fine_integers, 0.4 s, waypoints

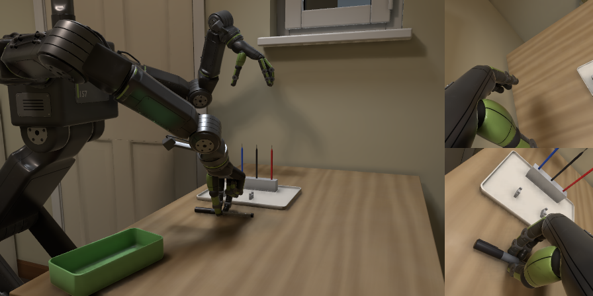R 512 -121 15, -1 0 -100, 15 99 0, 8, tips 15 34 124, 24 56 126, 6 57 125, -10 43 56, -22 42 51. L 511 263 312, 0 0 -100, -100 0 0, 96, tips 15 12 123, 21 -106 124, 4 -106 125, -13 -107 122, -28 -104 102. Base. Camera 763 -985 317, -27 95 -17, 96 27 -2
51249,-12145,1546,-2378,-31233,-5,773,1486,3411,12444,2434,5621,12594,646,5747,12508,-991,4313,5577,-2176,4169,5070,51074,26257,31211,22196,-22184,-19,9600,1503,1196,12309,2111,-10564,12424,396,-10618,12530,-1255,-10691,12154,-2815,-10436,10223,0,0,0

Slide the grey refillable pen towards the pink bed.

42458,-18546,1565,-2355,-31210,6,0,1660,4388,12157,2300,5045,12405,613,5408,12382,-1001,4350,5558,-2103,4091,5131,51090,26211,31216,22205,-22189,-34,9600,1503,1196,12309,2111,-10565,12424,396,-10618,12530,-1255,-10691,12154,-2816,-10436,10223,4,16,2
